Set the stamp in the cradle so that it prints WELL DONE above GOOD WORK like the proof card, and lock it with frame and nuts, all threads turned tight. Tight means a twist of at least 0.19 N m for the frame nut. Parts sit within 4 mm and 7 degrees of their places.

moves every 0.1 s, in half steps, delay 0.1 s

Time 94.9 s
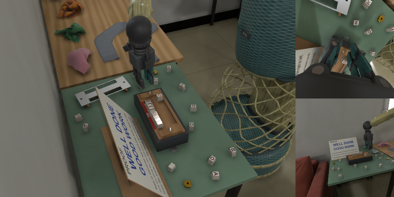C545 R494676454505600509585491552026e504578565

R492524555464484480500
R493530551467484483500
R495534544473486486500
R494534533478490488500
R497532524481492491500
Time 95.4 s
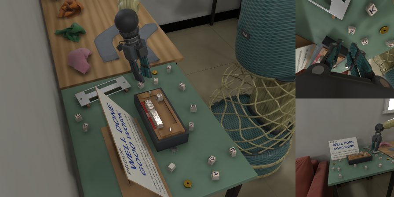C545 R492683469523595480575496566026e496597597

R498524514488496495500
R499516507494498497500
R501510501
hold
hold
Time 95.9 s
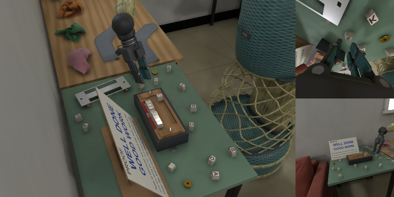C545 R491690474530591470571500570026e495606605

hold
hold
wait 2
R503508500500502500500
R504516501499502499500
R503522500
